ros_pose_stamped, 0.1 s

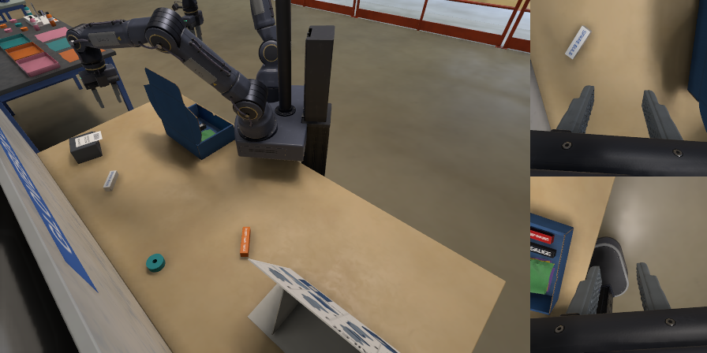R 446 -306 1147, 0 0 -100, -17 -98 0, 38. L 575 263 1143, 4 1 -100, -67 -74 -4, 51. Base. Camera -198 1098 1675, 18 -69 -70, -98 -19 -6
right_pose: {position: {x: 0.4455, y: -0.3065, z: 1.1473}, orientation: {x: -0.996, y: 0.087, z: 0.002, w: 0.000}}
right_gripper: {position: 0.0377}
left_pose: {position: {x: 0.5753, y: 0.2633, z: 1.1430}, orientation: {x: -0.932, y: 0.362, z: -0.018, w: 0.014}}
left_gripper: {position: 0.0515}
base: {forward: 0.0000, left: 0.0000, turn_left: 0.000}

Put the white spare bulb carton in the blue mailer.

left_pose: {position: {x: 0.5949, y: 0.2889, z: 1.1103}, orientation: {x: -0.908, y: 0.418, z: -0.024, w: 0.020}}
base: {forward: 0.0001, left: 0.0001, turn_left: 0.000}
